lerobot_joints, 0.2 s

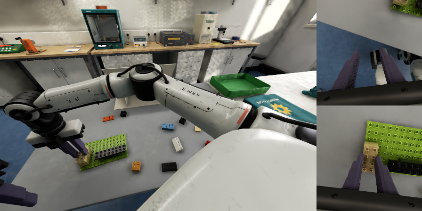R joints 92 -5 -98 63 -84 84 88, 491 73 59, 0 0 -100, -36 -93 0, 25. L joints 121 49 -110 124 -72 82 -110, 360 188 153, 1 0 -100, 0 -100 0, 45. Torso joints 295. Base. Head -39 41. Camera 134 -53 492, 59 -47 -66, -63 -78 0
{"right_j1.pos": 92.3, "right_j2.pos": -5.0, "right_j3.pos": -98.2, "right_j4.pos": 62.6, "right_j5.pos": -84.0, "right_j6.pos": 83.6, "right_j7.pos": 88.3, "right_grip.pos": 19, "left_j1.pos": 121.0, "left_j2.pos": 48.9, "left_j3.pos": -110.5, "left_j4.pos": 123.8, "left_j5.pos": -71.6, "left_j6.pos": 82.1, "left_j7.pos": -109.9, "left_grip.pos": 35, "t1.pos": 294.9, "forward.pos": 0.0, "left.pos": 0.0, "turn_left.pos": 0.0, "pan.pos": -38.9, "tilt.pos": 41.2}

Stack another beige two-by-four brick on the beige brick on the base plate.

{"right_j1.pos": 90.6, "right_j2.pos": -5.5, "right_j3.pos": -99.3, "right_j4.pos": 61.5, "right_j5.pos": -84.8, "right_j6.pos": 82.2, "right_j7.pos": 87.9, "right_grip.pos": 0, "left_j1.pos": 120.8, "left_j2.pos": 48.8, "left_j3.pos": -110.6, "left_j4.pos": 123.4, "left_j5.pos": -71.6, "left_j6.pos": 82.1, "left_j7.pos": -110.3, "left_grip.pos": 35, "t1.pos": 294.3, "forward.pos": 0.1, "left.pos": 0.1, "turn_left.pos": 0.0, "pan.pos": -38.9, "tilt.pos": 41.2}
